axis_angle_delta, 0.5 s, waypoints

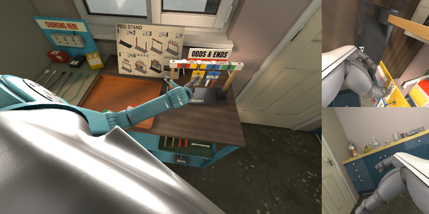R 232 -493 100, 93 16 -34, 25 -93 25, 96, tips 15 -12 123, 21 106 124, 4 106 125. L 573 190 149, 100 -2 6, -6 -4 100, 34, tips 14 -13 124, 15 -80 126, 6 -44 67. Base. Head 38 55. Camera 108 44 602, 45 35 -82, 62 -79 0

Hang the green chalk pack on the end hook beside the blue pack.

right position: 0.0 0.0 0.0; rotation: -0.56 -0.83 0.05 0.1
left position: 0.0 0.0 0.0; gripper: 3.9; thumb: 0.1 0.3 0.0; index: 0.0 -0.4 0.0; middle: 0.0 0.0 0.6
base: 0.0 0.0 0.0
head: -0.1 0.0
